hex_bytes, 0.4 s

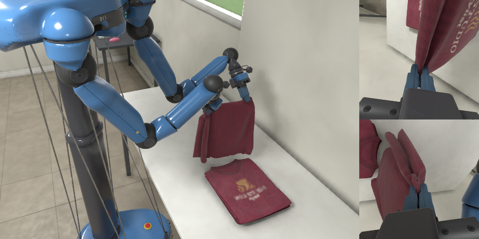R 134 689 1081, 0 85 52, -79 -32 53, 7. L 330 689 1184, 36 78 -51, -32 62 72, 7. Base. Camera 1050, 1 56 83, 100 -2 0

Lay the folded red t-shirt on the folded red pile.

8C16B18806A8877919EED8217D69906BB7AD82CF12800800800
